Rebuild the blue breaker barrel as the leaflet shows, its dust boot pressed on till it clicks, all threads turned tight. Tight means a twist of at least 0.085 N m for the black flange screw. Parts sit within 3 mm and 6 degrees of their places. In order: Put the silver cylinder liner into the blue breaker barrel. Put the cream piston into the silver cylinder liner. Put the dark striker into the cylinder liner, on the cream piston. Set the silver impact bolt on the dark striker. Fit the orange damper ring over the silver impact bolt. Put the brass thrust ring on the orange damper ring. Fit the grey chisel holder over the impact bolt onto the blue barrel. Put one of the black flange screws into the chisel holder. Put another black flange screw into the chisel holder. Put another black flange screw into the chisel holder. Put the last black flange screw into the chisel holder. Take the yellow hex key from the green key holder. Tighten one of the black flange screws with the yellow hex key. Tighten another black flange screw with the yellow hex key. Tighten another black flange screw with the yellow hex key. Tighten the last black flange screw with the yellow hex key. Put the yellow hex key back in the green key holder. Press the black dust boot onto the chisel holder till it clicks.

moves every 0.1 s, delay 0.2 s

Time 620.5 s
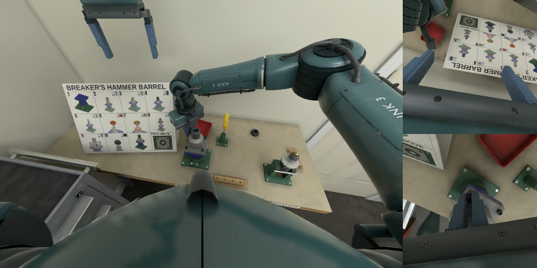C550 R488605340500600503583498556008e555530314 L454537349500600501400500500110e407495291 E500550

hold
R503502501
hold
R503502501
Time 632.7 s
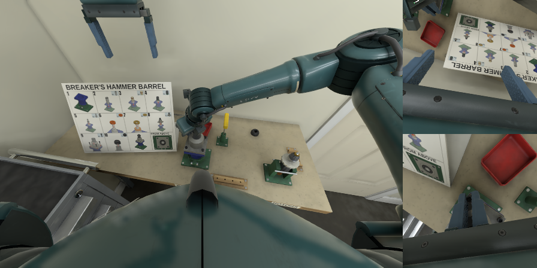C550 R488603340478591534581498558008e569526312 L454536349500600501400500500110e407494291 E500550

R498492502492501494500
R499491502488501492500
R499491501486501491500
R500492500485501490500
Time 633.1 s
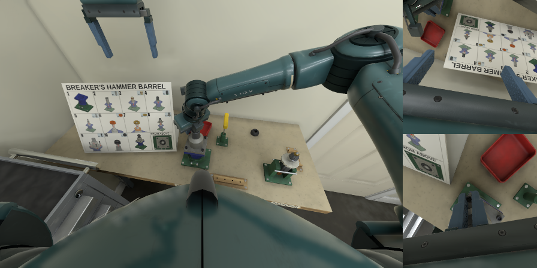C550 R487601341485596524582498558008e565525313 L454536349500600501400500500110e407494291 E500550

R500495500485501490500
R500497500486501491500
R500499499491501495500
R500500499497500498500
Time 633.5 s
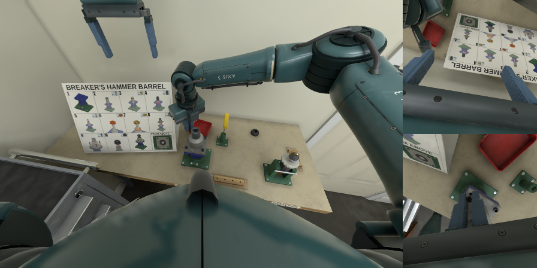C550 R487598341499600503582500557008e556527313 L454536349500600501400500500110e407494291 E500550

hold
hold
R502499498
R504499496500501501500
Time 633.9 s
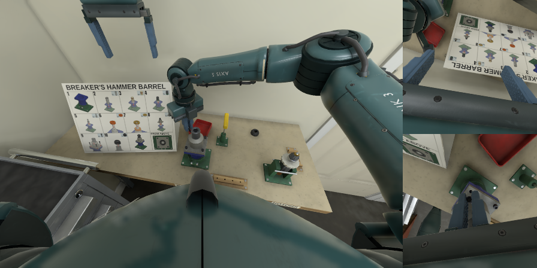C550 R487598340500600500582500557008e555527314 L454536349500600501400500500110e407494291 E500550

R504497495
R504496495
R503497495
R504498495
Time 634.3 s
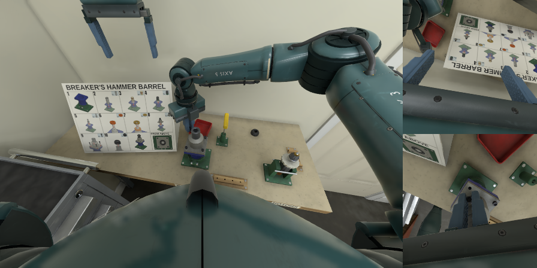C550 R489597339499600500583500556008e557526313 L454536349500600501400500500110e407494291 E500550

R504499494
R504499494
R503501494
R503502495
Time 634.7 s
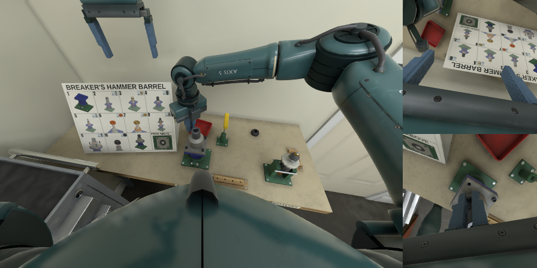C550 R490596337499600501583500556009e559525313 L454536349500600501400500500110e407494291 E500550

hold
hold
R499503501
R497504504
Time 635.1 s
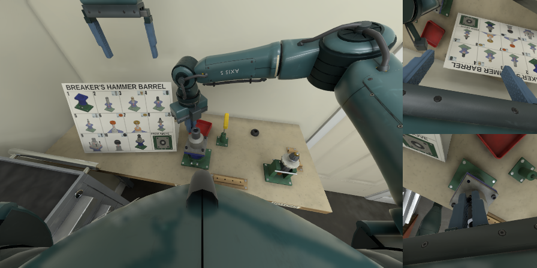C550 R490596337499600501583500556008e560524313 L454536349500600501400500500110e407494291 E500550

R496508506
R496509505
R498509503
R499507501
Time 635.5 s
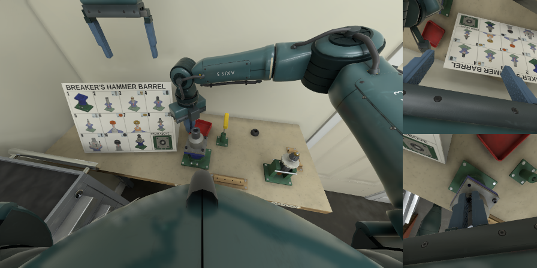C550 R488599338500600500583500556008e557527313 L454536349500600501400500500110e407494291 E500550

R500504500
hold
R500500500
hold
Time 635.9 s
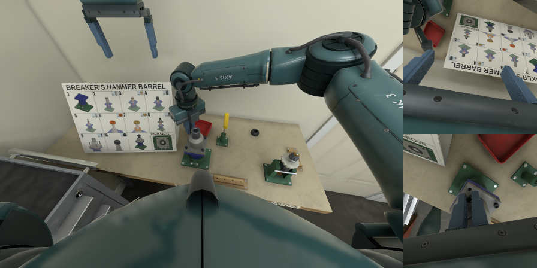C550 R488600339500600500583500556008e557528314 L454536349500600501400500500110e407494291 E500550

R500500501501500500500
R499501501506500503500
R499503502511500507500
R499504501513500509500
R500504501513500509500
